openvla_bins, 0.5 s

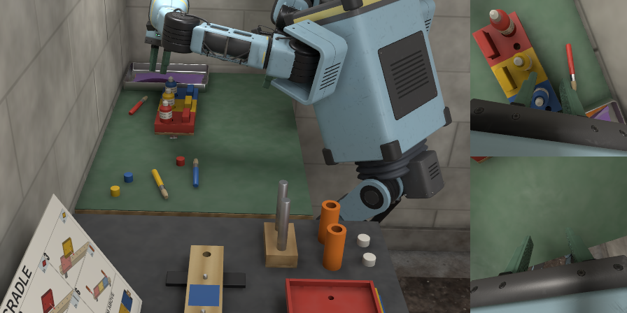R 102 -239 1916, -29 81 51, 15 -49 86, 54. L -247 -281 1961, -19 96 20, -79 -27 55, 38. Base. Camera 898, 3 -86 -50

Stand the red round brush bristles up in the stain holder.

128 128 128 128 128 128 126 100 124 138 115 62 115 84 128 128 128
